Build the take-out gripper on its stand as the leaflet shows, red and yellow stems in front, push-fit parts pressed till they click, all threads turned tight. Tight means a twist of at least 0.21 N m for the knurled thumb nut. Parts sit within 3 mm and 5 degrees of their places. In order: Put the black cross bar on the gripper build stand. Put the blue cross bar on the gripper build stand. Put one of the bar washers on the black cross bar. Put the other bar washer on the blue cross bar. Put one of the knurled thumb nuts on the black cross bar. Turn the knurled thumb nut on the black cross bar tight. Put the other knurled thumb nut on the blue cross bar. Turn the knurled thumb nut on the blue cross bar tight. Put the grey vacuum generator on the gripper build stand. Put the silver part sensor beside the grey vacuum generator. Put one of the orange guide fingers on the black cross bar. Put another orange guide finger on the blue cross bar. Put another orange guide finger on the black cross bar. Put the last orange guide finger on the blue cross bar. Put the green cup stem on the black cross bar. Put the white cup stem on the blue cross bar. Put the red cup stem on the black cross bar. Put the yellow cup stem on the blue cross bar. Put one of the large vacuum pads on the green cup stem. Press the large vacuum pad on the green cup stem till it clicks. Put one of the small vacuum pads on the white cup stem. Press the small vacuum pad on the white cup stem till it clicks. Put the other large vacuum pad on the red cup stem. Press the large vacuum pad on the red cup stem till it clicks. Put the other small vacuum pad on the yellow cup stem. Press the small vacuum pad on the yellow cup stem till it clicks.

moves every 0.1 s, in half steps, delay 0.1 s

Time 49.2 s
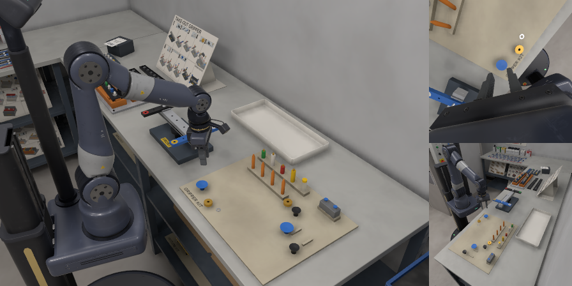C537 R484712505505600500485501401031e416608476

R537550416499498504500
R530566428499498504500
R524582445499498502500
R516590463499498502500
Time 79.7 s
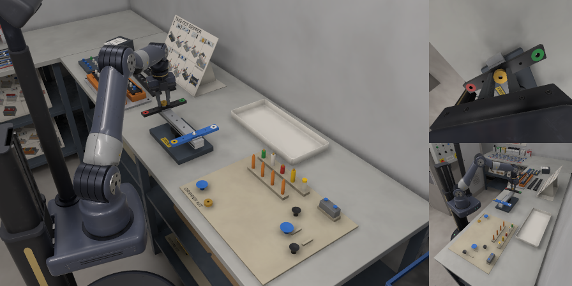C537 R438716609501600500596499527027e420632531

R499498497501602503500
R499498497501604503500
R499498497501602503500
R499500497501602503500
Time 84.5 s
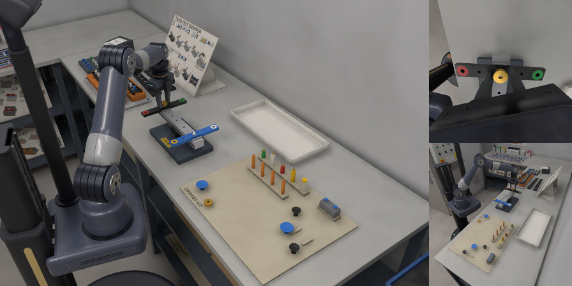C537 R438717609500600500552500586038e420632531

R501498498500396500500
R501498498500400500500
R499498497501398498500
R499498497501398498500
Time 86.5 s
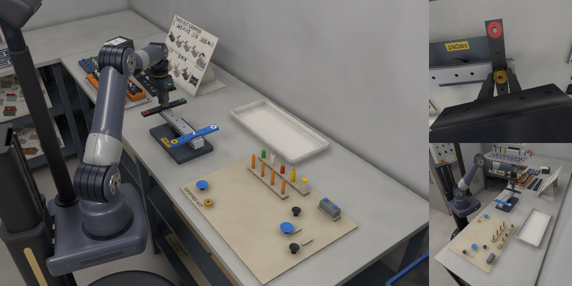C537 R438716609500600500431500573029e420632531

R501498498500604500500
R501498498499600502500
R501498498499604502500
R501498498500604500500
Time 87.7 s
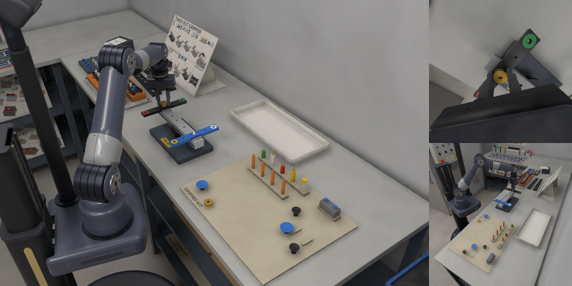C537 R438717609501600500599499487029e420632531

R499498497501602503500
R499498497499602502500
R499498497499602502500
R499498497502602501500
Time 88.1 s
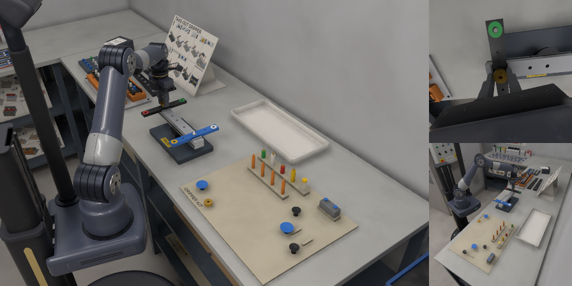C537 R438717609501600500561499421029e420632531

R499498497502602501500
R499498497502602501500
R499498497502602501500
R499498497502602501500
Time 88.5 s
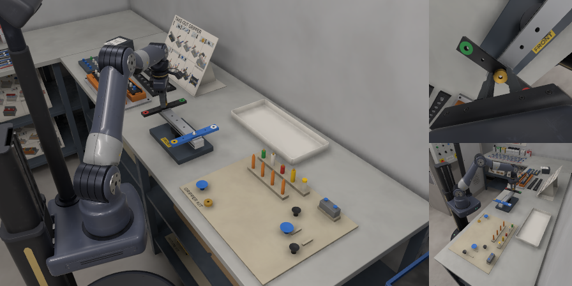C537 R438717609501600500488500401029e420632531

R499498497502602501500
R499498497502602501500
R499498497502602501500
R499498497502602501500
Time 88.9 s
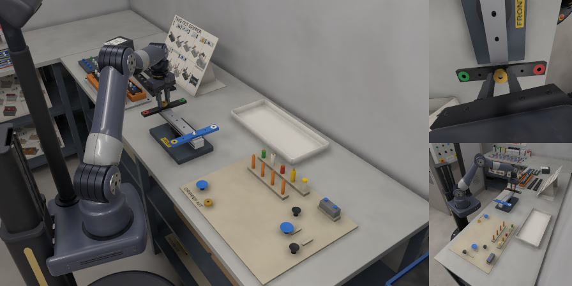C537 R438717609500600500421500438029e420632531

R499498497500598500500
R499498497499566502500
R499498497500526500500
hold
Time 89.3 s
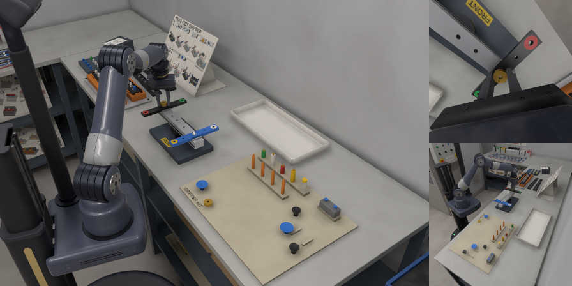C537 R438717609501600500400501500029e420632531

hold
R499498497500500500510
R499498497500500500509
hold
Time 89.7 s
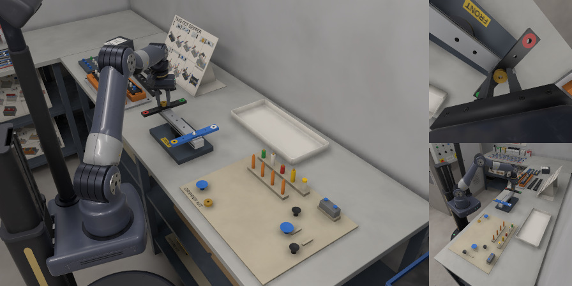C537 R438717609501600500400501503033e420632531

hold
R501500498500496500500
R501500498500464500500
R501498498500424500500
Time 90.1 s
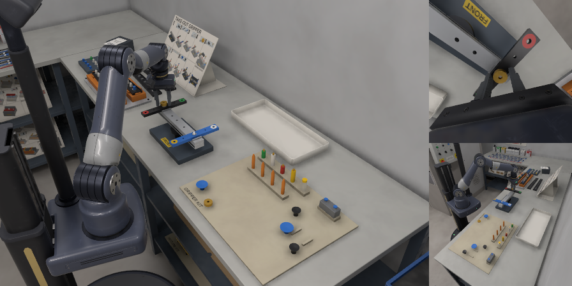C537 R438717609501600500400501502038e420632531

R501498498500402500500
R501498498500398500500
R499498497500398500500
R499498497500396500500
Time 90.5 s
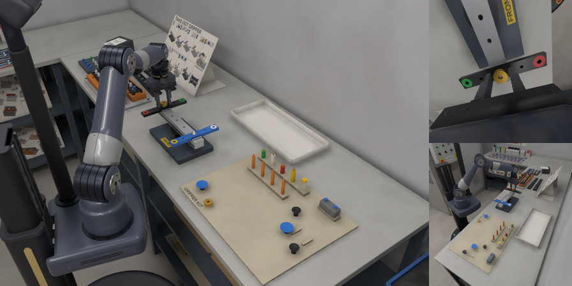C537 R438717609500600500420500440038e420632531

R499498497500398500500
R501498498502396501500
R501500498502396501500
R501500498501398498500
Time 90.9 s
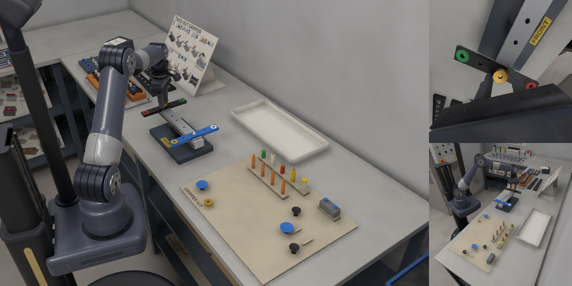C537 R438717609500600500486500401038e420632531

R499498497501398498500
R499498497500398500500
R501498498500396500500
R501498498501398498500
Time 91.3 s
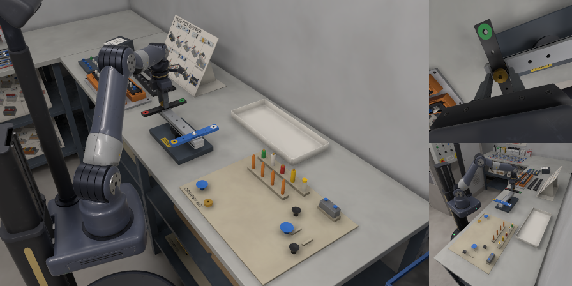C537 R438717609500600500560500420038e420632531

R499498497501398498500
R499498497500398500500
R501498498500400500500
R501500498500398500500
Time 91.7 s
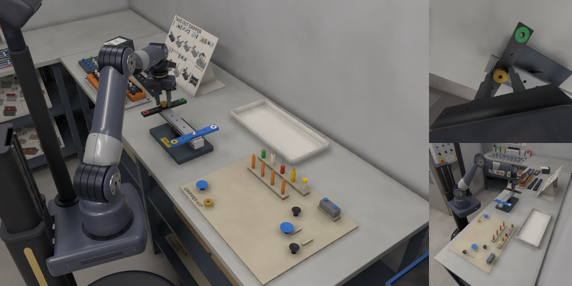C537 R438717609500600500599500486038e420632531

R499500497501398498500
R499498497501396498500
R499498497500398500500
R501498498500398500500
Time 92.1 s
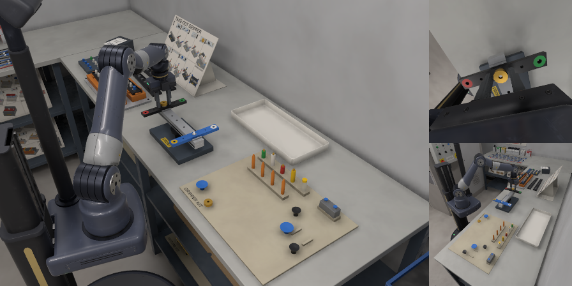C537 R438717609500600500580500560038e420632531

R501498498501398498500
R501498498501398498500
R499498497500396500500
R499498497500398500500
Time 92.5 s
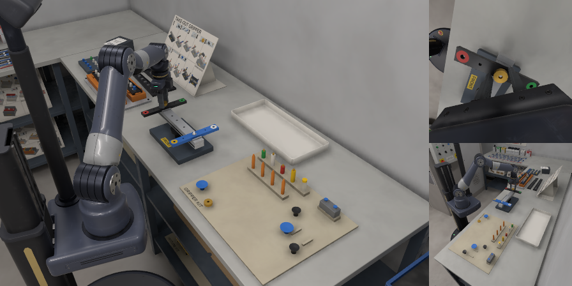C537 R438717609500600500515500599038e420632531

R501498498501398498500
R501500498501398498500
R499500497500398500500
R499498497500400500500
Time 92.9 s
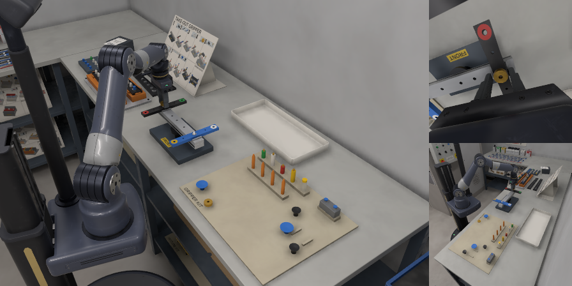C537 R438717609501600500441500580038e420632531

R501498498502432501500
hold
R499498497500496500500
hold
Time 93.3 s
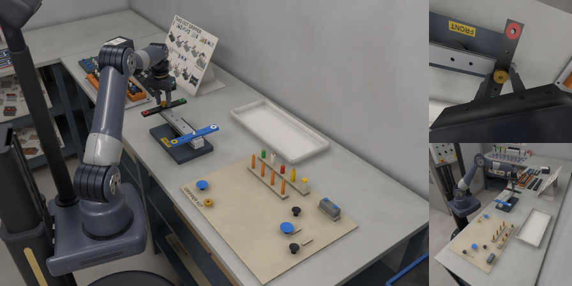C537 R438717609500600500409500542038e420632531

R501498498500500500462
hold
hold
hold
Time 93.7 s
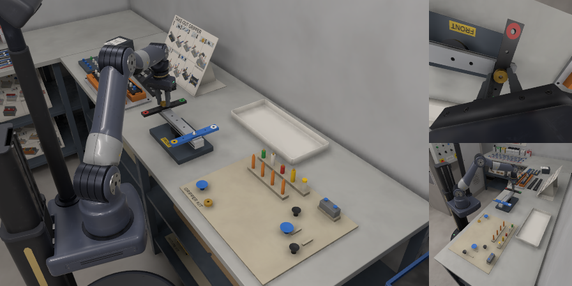C537 R438717609500600500409500542028e420632531

R499498497500504500500
R499500497500536500500
R499500497500576500500
R501500498500598500500
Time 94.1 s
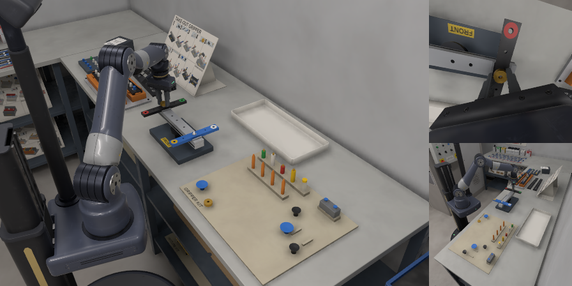C537 R438717609500600500415500552027e420632531

R501500498500602500500
R501500498500602500500
R501500498499602502500
R499500497499604502500
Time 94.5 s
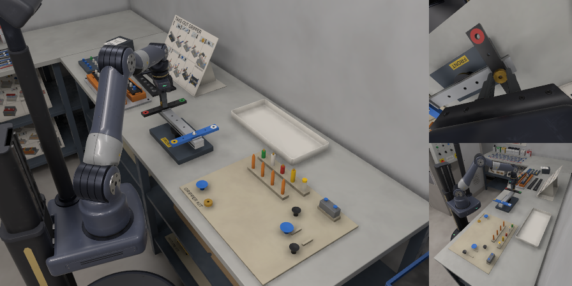C537 R438717609501600500473500596027e420632531

R499500497500602500500
R499500497500604500500
R499500497499602502500
R501500498499602502500
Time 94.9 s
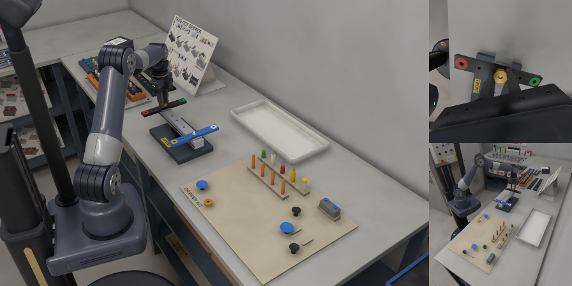C537 R438717609501600500541500591027e420632531

R501500498499604502500
R499500497501602503500
R499500497501602503500
R499500497499602502500
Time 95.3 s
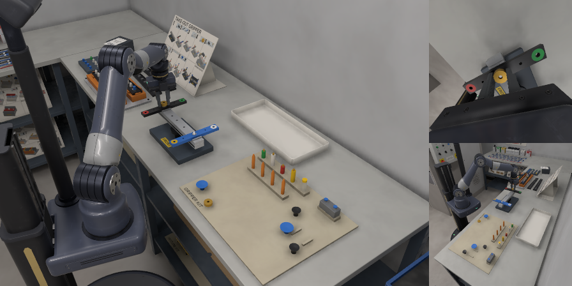C537 R438717609501600500596499526027e420632531

R499500497499600502500
R499500497499604502500
R499500497499604502500
R499500497501604503500
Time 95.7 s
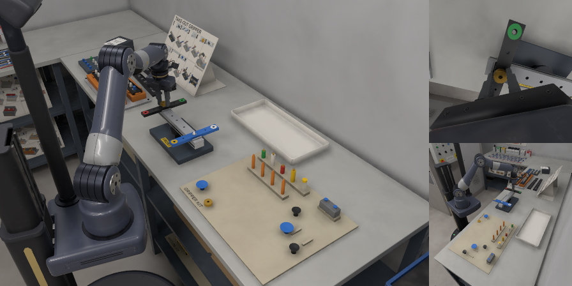C537 R438717609501600500587499451027e420632531

R499500497501604503500
R499500497501604503500
R499500497501604503500
R499500497502600501500
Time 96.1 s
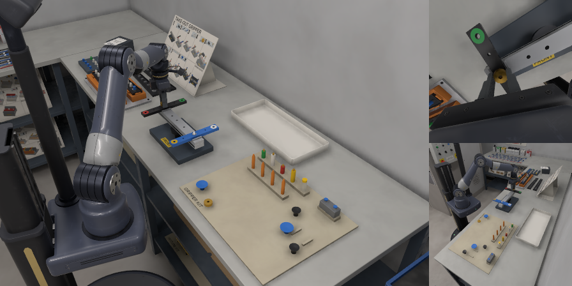C537 R438717609501600500526500403027e420632531

R499500497502602501500
R499500497502602501500
R499500497502604501500
R499500497502604501500
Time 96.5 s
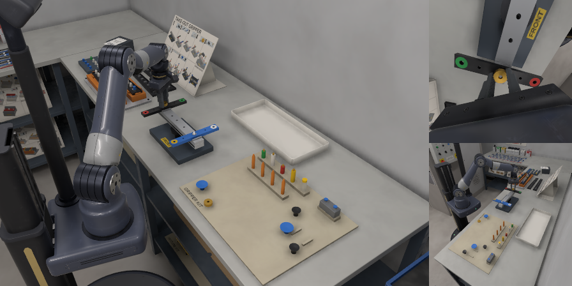C537 R438717609501600500460500408027e420632531

R499500497502602501500
R499500497502602501500
R499500497502600501500
R499500497502570501500
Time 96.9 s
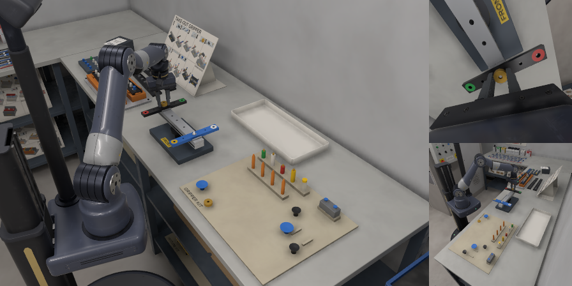C537 R438717609501600500404501472027e420632531

R499500497500526500500
hold
hold
R499500497500500500511
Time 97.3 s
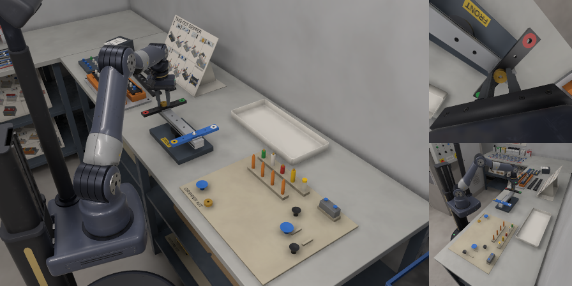C537 R438717609501600500400501503027e420632531

hold
hold
R501498498
R501498498500484500500
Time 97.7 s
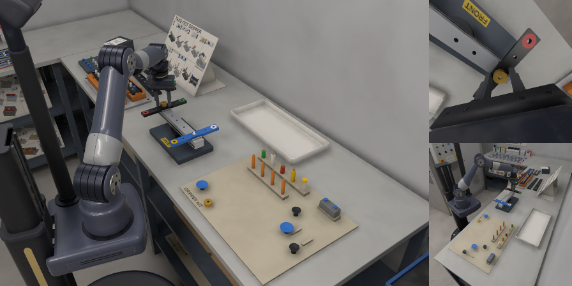C537 R438717609501600500400501503038e420632531

R501498498500444500500
R501498498500410500500
R501498498500398500500
R501498498500398500500
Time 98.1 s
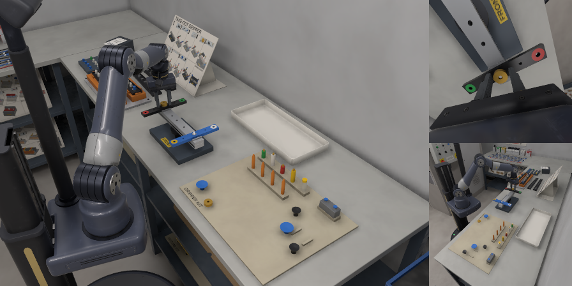C537 R438717609501600500410500456038e420632531

R499498497502400501500
R499498497502398501500
R501498498500396500500
R501498498501398498500
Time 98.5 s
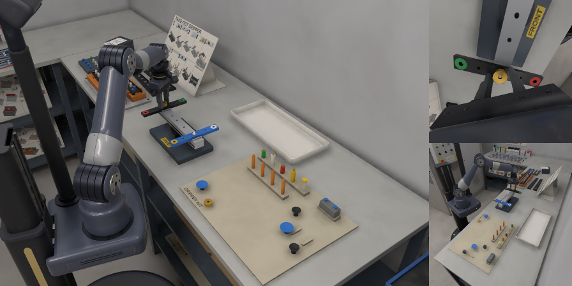C537 R438717609500600500467500406038e420632531

R499498497501400498500
R499498497500400500500
R501498498500396500500
R501498498500398500500
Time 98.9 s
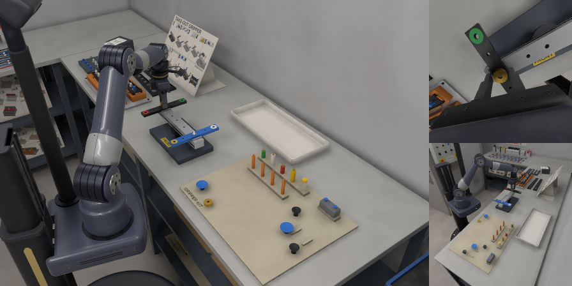C537 R438717609500600500542500409038e420632531

R499498497501398498500
R499498497501400498500
R499498497500400500500
R501498498500398500500
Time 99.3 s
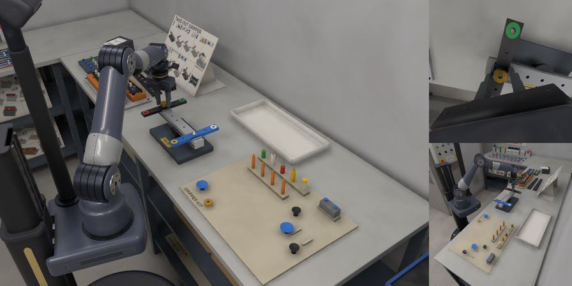C537 R438717609500600500594500465038e420632531

R501498498500398500500
R501498498501398498500
R501500498501400498500
R499498497500396500500
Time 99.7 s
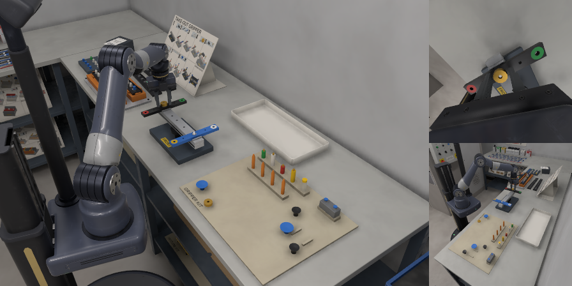C537 R438717609500600500595500532038e420632531

R499498497500398500500
R501498498501400498500
R501498498501398498500
R499498497500416500500
